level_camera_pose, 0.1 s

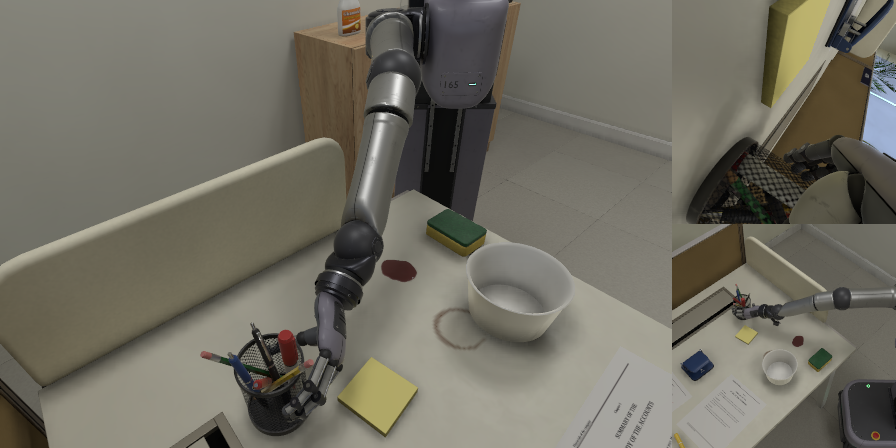R -88 462 281, -82 43 -37, 41 -1 -91, 81, tips 13 -11 103, 18 89 104, 3 90 105, -11 90 102. Camera 1262, -3 61 79, 100 5 0
R478615320418543463541499409081t500500500i500500500m500500500r500500500

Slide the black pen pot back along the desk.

R478615320418543462541499409076t500510501i500492501m500492500r500492500
